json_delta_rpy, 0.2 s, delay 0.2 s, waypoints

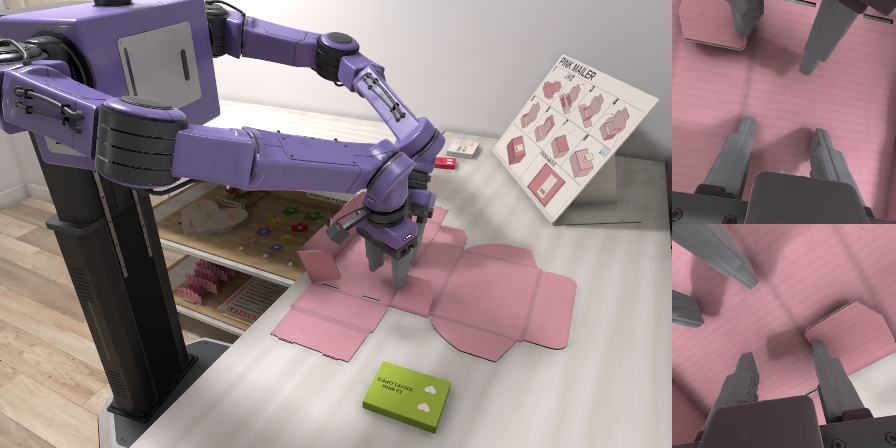R 571 -62 833, 2 17 -98, 86 -51 -7, 50. L 566 24 821, -6 -46 -88, -99 13 0, 50. Base. Camera 737 -750 1336, -31 81 -50, 94 34 -3

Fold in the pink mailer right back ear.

{"right": {"position": {"x": -34.7, "y": 25.2, "z": -4.0}, "rotation": {"roll": 0.2, "pitch": -2.1, "yaw": 11.7}, "grip": 0.74}, "left": {"position": {"x": -26.6, "y": 62.7, "z": 77.4}, "rotation": {"roll": 11.5, "pitch": -1.7, "yaw": 0.0}, "grip": 0.68}}
